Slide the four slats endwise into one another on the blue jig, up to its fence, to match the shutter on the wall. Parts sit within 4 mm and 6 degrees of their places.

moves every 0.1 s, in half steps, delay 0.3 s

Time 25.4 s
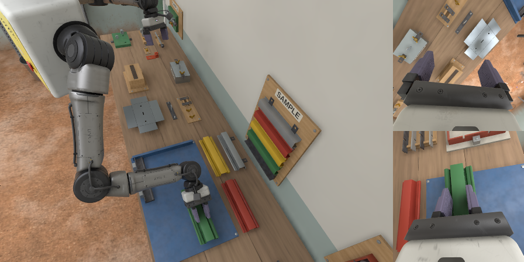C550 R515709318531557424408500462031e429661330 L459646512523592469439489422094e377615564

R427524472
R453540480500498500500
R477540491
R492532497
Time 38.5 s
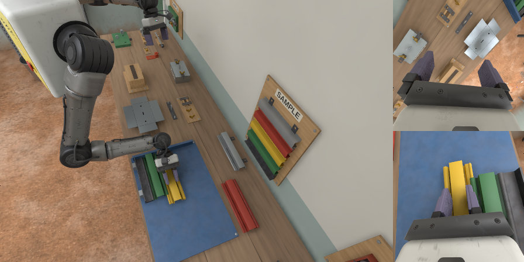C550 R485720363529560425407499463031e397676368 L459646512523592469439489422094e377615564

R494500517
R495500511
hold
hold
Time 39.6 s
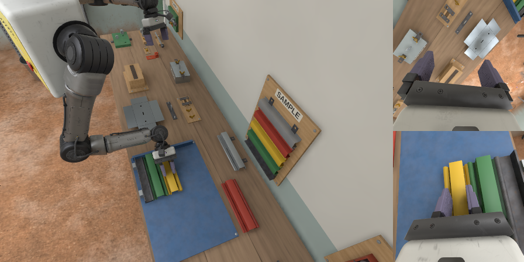C550 R482720370530559425407500463031e395676374 L459646512523592469439489422094e377614564

hold
hold
R500494500
R500478500
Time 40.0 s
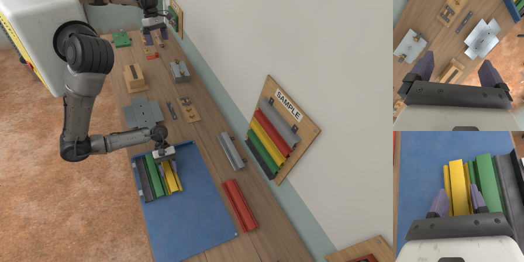C550 R482720371529560426407500463046e394676374 L459646512523592469439489422094e377614564

R505464495500500500510
R519454491
R542460480
R571478470498500500500
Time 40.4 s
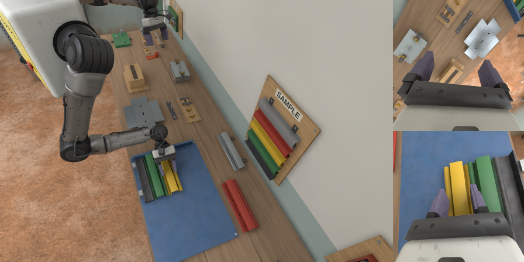C550 R482718371529560426407500463046e394676374 L459646512523592469439489422094e377614564

R587492460
R597496456
R597498456
R597500456
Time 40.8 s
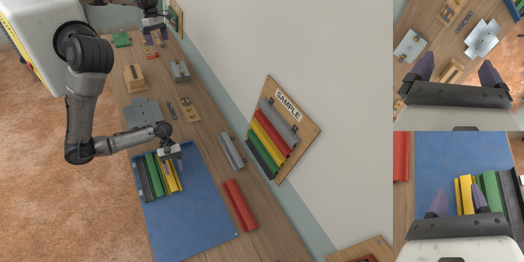C550 R491711367529560425407499463055e401678372 L459646512523592469439489422094e377614564

R597500456
R597498456498502498500
R597498456
R597498458
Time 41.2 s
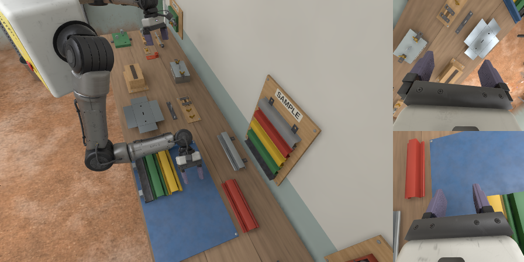C550 R512710357529560425407499463056e420681368 L459646512523592469439489421094e377614564

R597498456
R597498456
R593498459
R588500462
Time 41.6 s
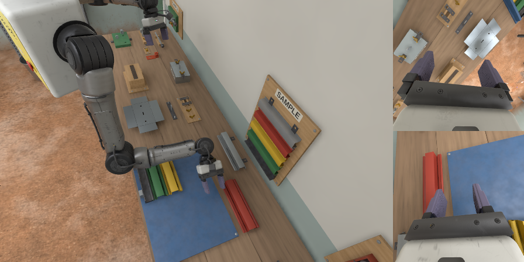C550 R533710347528559424407499464056e440680365 L459646512523592469439489421094e377614564

R572500468
R550500479
R525502491
R510502497
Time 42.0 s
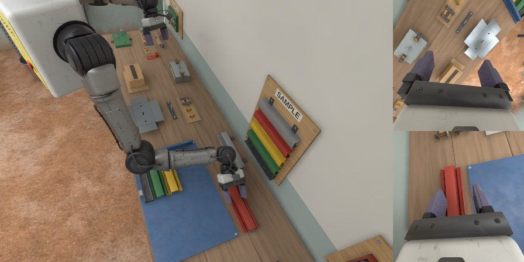C550 R554710338528559424407499464056e460675364 L459646512523592469439489421094e377614564

hold
hold
hold
hold
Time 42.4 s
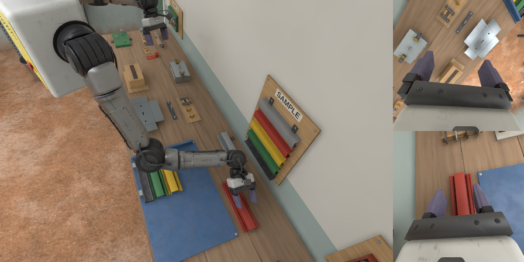C550 R561710335529559424407499464056e467672364 L459646512523592469439489422094e377614564

hold
R500514500498500500500
R500528500
R498540500
R498546500500500498500e506504517
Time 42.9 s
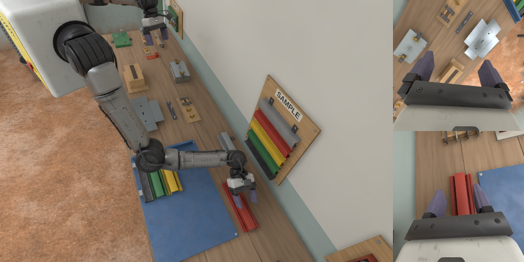C550 R561710335529558424407499464056e467672364 L459646512523592469439489422094e377614564

R500540500
R500530502
R500516500
hold
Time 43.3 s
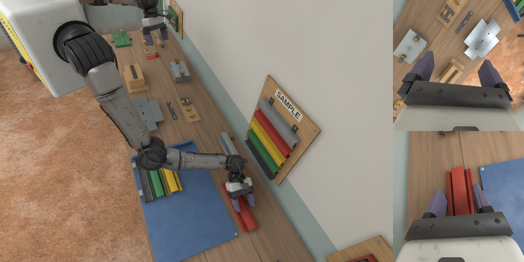C550 R561719335529558424407499464056e468673366 L459646512523592469439489422094e377614564

hold
R500498500500500500460
R500500500500500500460
R500500500500500500460
R500500500
R500500500500500500460
